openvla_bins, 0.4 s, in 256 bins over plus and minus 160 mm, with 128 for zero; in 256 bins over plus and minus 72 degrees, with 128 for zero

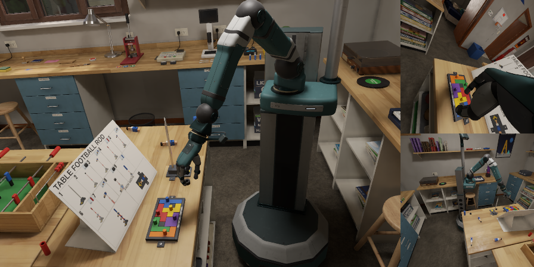R -35 160 1040, 9 87 49, -76 37 -52, 20, tips 15 22 124, 15 71 125, 7 44 74. Base. Camera 1608, -9 -86 -51

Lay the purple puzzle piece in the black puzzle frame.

done
